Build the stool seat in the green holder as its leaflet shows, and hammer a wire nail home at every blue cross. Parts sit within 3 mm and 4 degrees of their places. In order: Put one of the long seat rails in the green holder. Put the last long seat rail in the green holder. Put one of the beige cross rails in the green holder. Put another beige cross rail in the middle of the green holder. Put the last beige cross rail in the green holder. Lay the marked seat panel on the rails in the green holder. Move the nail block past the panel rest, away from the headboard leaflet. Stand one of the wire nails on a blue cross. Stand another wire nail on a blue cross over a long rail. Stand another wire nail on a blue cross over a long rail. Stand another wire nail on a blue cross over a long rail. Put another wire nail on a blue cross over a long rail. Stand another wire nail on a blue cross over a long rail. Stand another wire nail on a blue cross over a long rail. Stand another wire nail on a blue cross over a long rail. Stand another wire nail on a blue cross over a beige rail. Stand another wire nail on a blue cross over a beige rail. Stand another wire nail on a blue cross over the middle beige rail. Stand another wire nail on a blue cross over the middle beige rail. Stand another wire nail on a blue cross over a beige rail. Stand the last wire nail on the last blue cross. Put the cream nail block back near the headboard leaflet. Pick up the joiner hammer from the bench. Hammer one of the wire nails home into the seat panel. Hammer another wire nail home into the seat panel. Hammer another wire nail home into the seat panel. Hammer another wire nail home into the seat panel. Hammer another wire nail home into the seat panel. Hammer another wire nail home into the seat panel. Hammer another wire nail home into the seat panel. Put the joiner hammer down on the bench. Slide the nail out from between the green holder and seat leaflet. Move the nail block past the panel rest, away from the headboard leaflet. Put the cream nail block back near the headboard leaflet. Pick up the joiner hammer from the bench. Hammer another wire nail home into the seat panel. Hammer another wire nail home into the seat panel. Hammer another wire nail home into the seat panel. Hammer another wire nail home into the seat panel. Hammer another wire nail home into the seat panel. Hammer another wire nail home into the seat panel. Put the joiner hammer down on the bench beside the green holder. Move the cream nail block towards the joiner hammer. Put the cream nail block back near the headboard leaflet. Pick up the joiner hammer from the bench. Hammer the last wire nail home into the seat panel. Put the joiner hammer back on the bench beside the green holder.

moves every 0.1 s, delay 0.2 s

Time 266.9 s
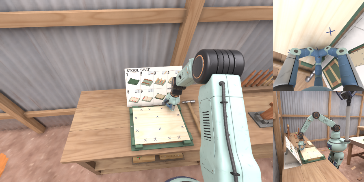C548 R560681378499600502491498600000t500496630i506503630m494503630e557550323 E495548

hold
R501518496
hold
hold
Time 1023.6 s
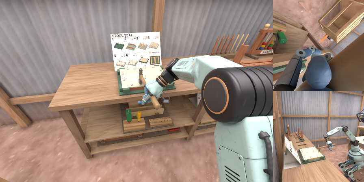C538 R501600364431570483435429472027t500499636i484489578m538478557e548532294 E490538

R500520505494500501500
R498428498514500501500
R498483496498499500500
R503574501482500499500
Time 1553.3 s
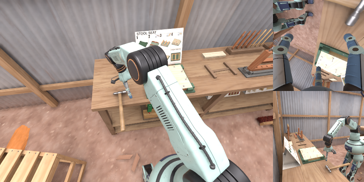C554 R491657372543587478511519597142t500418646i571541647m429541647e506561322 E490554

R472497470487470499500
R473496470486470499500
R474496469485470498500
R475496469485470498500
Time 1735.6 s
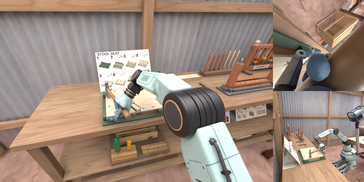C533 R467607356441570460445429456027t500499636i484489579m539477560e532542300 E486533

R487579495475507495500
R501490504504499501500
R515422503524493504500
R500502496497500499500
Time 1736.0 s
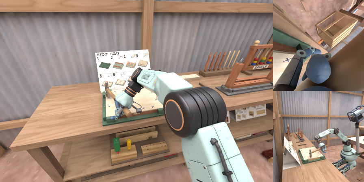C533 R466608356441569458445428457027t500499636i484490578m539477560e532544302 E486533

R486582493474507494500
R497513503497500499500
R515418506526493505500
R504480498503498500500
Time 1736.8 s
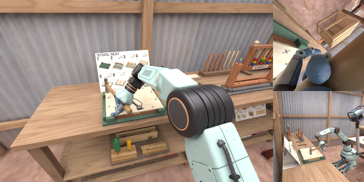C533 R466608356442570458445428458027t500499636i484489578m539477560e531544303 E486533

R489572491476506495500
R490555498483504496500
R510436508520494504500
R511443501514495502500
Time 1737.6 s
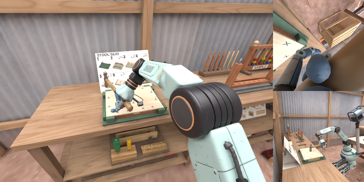C532 R468595358441573466448433446028t500499636i484489579m539477559e531542302 E486533

R497526495490503497500
R487579494476506494500
R501487504505498501500
R515423504523493504500m443527457
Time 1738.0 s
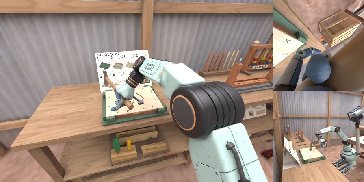C532 R468600358442572463447431451027t500500636i484489579m539477559e532540301 E486533

R500502497497500499500
R486582492474507494500
R496514502496501499500
R515418507525493505500
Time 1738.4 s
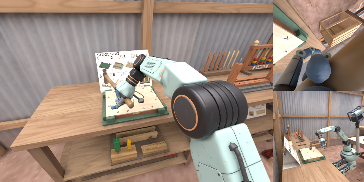C532 R468597358441573465448433447027t500500636i484489579m539477559e532539300 E486533

R504479499503498500500
R487580491473507494500
R493537500488502498500m443528459
R513423509525493505500
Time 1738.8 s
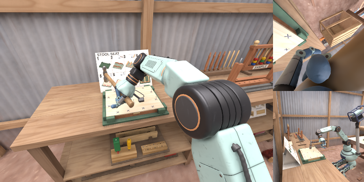C532 R468594358441574467449434445027t500500636i484489579m539477559e533537299 E486533

R507459500509496501500
R489569491476506494500
R490556498482504496500
R510437508520494505500
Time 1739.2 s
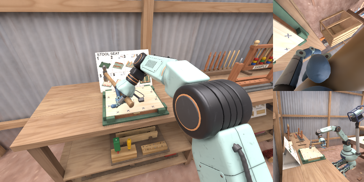C532 R469592359440574468450435443027t500500636i484489579m539477559e533536298 E486533

R511443500514494502500
R492551492482504495500
R485584496473507494500
R499501505499500501500
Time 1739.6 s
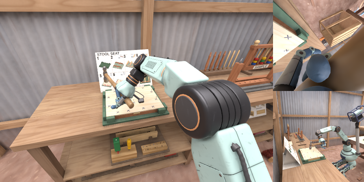C532 R469591358441574468450435443027t500499636i484489579m539477559e533536298 E486533

R510455503511495502500
hold
R500497501499500499500
R499504500
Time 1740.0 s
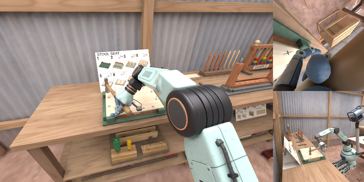C533 R468600358441572463448431449028t500499636i484489579m539477559e532540300 E486533

R500502500500500500500
R500500500
hold
R500498500502500501500i529523442
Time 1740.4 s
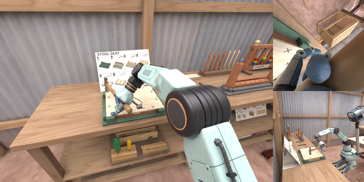C533 R468601358442571461447430452028t500499636i484489579m539477559e532542301 E486533

hold
hold
hold
hold
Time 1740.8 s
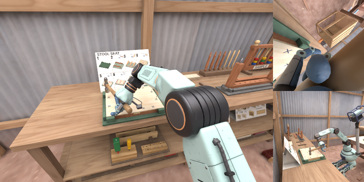C533 R468601358442571460447430452027t500500636i484489579m539477559e532542301 E486533

R503463501512497501500
R504444500515496501500
R498515494494502497500
R491599492470509493500
R495538501490503498500
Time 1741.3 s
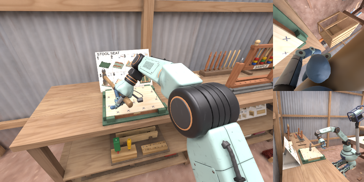C533 R468588358443574465449435444027t500500636i484489579m539477559e533537298 E486533

R508424505525493505500
R504463498507496500500
R494573493475507493500
R494555500482505496500
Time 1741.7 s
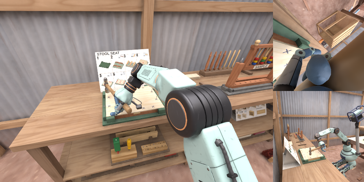C533 R468594357442573464448433447027t500499636i484489579m539477559e533538298 E486533

R506434507520493505500
R506445499512494502500
R496554494481505495500
R493570497477506494500
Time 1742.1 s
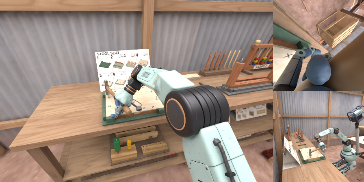C533 R468596357443573463447432449027t500499636i485489578m539477559e533539299 E486533

R503458505512495503500
R508432500517493503500
R498526496489503497500
R493578496474507494500
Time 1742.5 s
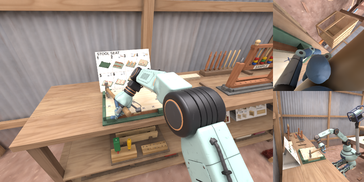C533 R467606356443571458444430457027t500499636i484489579m539477559e532540299 E486533

R500486504504498501500
R509425501521493503500
R500502497494501498500
R493581495472508493500m443528459
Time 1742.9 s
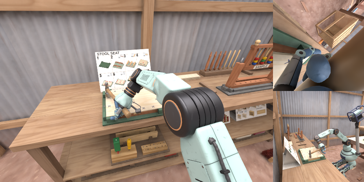C533 R467602356443572460445431453027t500499636i484489579m539477558e532541300 E486533

R498511503496500499500
R510420503524492504500
R501481497500498500500
R493581493472508494500
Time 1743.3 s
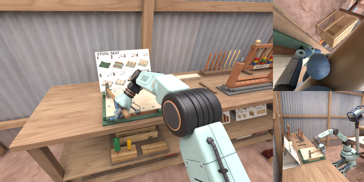C533 R467605356443572460444430455027t500499636i484489579m539477559e532542300 E486533

R496536502488503497500
R509421505523492504500
R504460499507496501500
R494570494475507494500
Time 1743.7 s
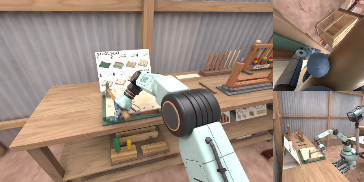C533 R466610356442569456443428460028t500499636i484490578m540477563e531543301 E486533

R494554499482505496500
R505436506520493505500
R506444499512494502500
R496553494480505495500i529523442
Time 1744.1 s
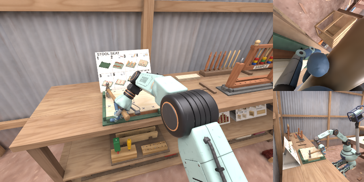C533 R467608356443570458443429458027t500499636i484490578m539477560e531544301 E486533

R493569498478506495500
R503459505513496503500
R508432500517493502500
R498526496489503497500
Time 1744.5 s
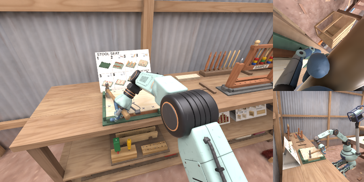C533 R466609356443570457444428459027t500499636i484490578m539477561e531545302 E486533

R493578496475508494500
R501486504504498501500
R510424501521492504500
R500503497495501499500
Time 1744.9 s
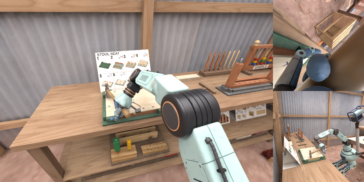C533 R466609356443569456443428460027t500499636i484490578m539477561e531545303 E486533

R493582495473508493500
R498510503496500499500
R509419503524492504500
R501479497501498500500
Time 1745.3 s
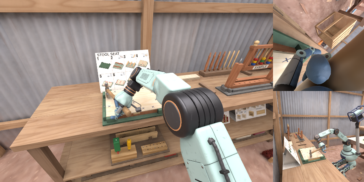C533 R466609356443569455443428461027t500499636i484490578m539477562e530546304 E486533

R493581493472508493500
R496535502488503497500
R508421506524493505500
R504461498507496501500
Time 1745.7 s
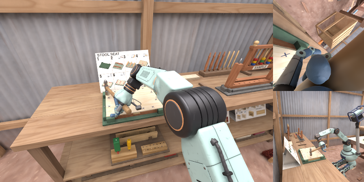C533 R466609356444569455443428461027t500499636i484490578m539477561e530546304 E486533

R495570493475507494500
R494555500481505496500
R506434507521493505500
R506444498513494502500
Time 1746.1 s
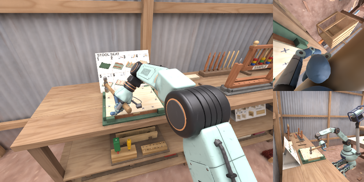C533 R466607356444570456442429460027t500500636i484489578m539477560e530546304 E486533

R496552494481505495500
R491584498473507494500
R499496505501499501500
R506453502510495501500
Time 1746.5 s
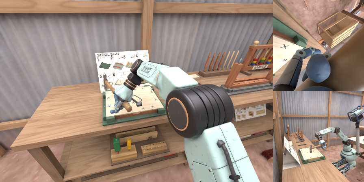C532 R467604357444571457443429458027t500499636i484489579m539477560e530544304 E486533

R502469503
R500495501
R499504500498501500500
R500503500
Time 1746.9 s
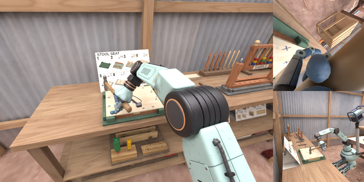C533 R467599358443572460446431452027t500499636i484489579m539477560e531542301 E486533

hold
R500499500502500500500
R500498500
hold
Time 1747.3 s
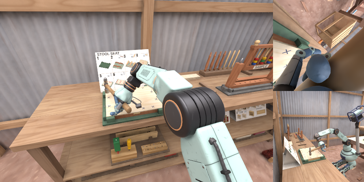C533 R467601357444571458445429455027t500499636i484489579m539477560e531544302 E486533

hold
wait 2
R504466501513497502500
R507449501518495503500
R500519494496502498500
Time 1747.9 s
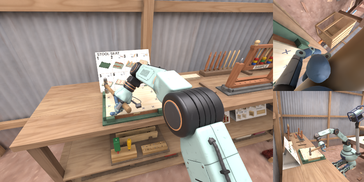C533 R467600357444571457445430455027t500499636i484489579m539477560e531544303 E486533

R491600492471510493500
R495538500490503498500
R509424505525492505500
R504462498507496500500
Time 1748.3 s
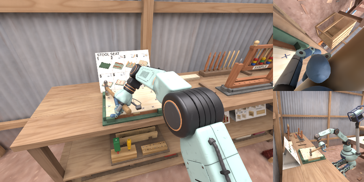C533 R466609356445569453442428462027t500499636i484490578m539477562e530547305 E486533

R494572493475507493500
R494555500482505496500
R506435507520493505500
R506445498511494502500
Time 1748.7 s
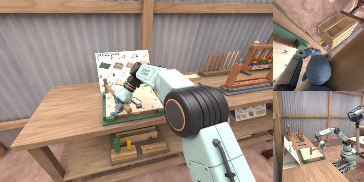C532 R467600357445573460444432453027t500500636i485489578m539477559e529546306 E486533

R495553493480506495500
R493569498477506495500
R504459506513495503500
R508434500516493502500
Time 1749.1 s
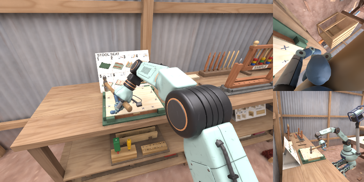C533 R467605356445571457443430458027t500499636i484489579m539477558e530544304 E486533

R497527495488503496500
R492577496474508494500
R501485504504498501500
R510425501520492503500
